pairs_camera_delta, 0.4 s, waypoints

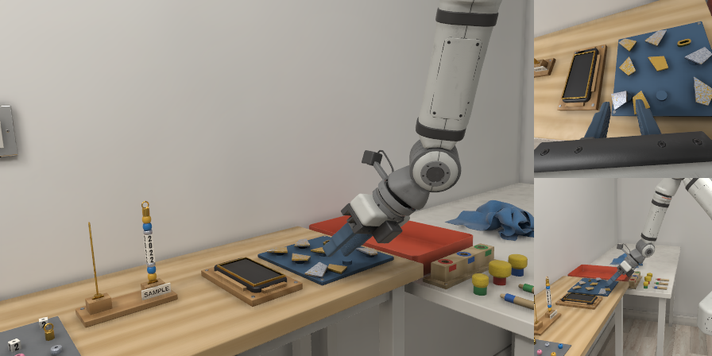R 127 123 801, -56 65 51, 73 10 68, 37. Camera 320, -5 -98 -17

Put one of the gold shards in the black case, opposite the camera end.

position x=+21 y=+10 z=+12 rotation rx=+13.2 ry=+0.8 rz=-1.4
